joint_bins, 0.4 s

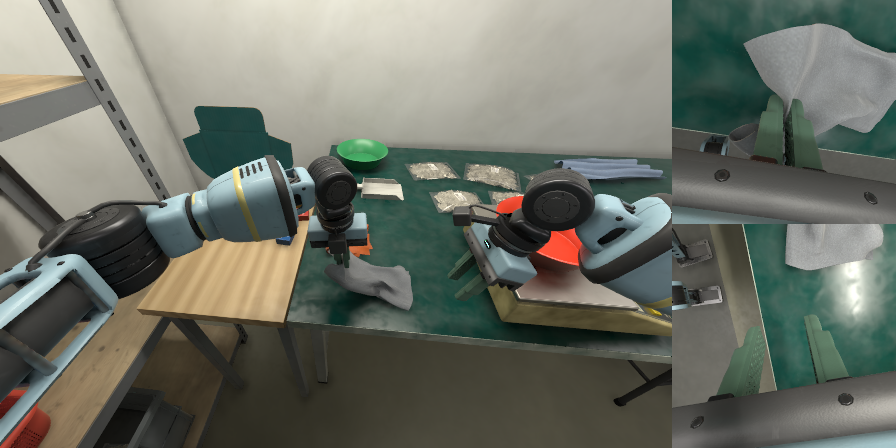R joints 98 49 -63 107 89 -90 -38, 498 -202 125, -2 29 -96, 100 4 -1, 35. L joints 110 15 -82 79 81 -87 66, 562 21 90, 1 -12 -99, 4 -99 12, 4. Torso joints 360. Base. Head 5 42. Camera 214 7 517, 74 6 -67, 9 -100 0

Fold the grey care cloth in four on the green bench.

128 128 128 128 128 128 128 82 137 141 140 140 144 126 124 9 127 128 128 128 128 128
